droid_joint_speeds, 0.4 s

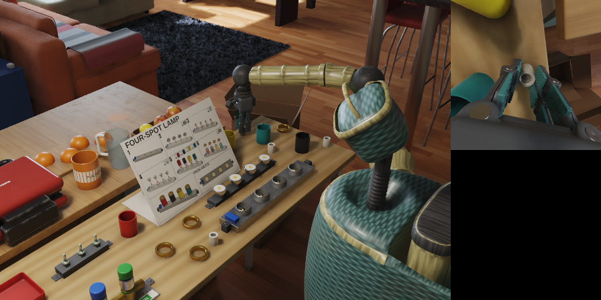R joints 118 52 56 80 -71 -82 -38, 840 -465 40, 0 -1 -100, 87 -50 0, 25. Torso joints 492. Base. Camera -328 1010 1120, 55 -64 -54, -76 -65 -1

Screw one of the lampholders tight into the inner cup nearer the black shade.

[0.01, 0.01, 0.05, 0.00, -0.01, -0.05, -0.01, 0.99, 0.002, 0.000, 0.000, 0.000]
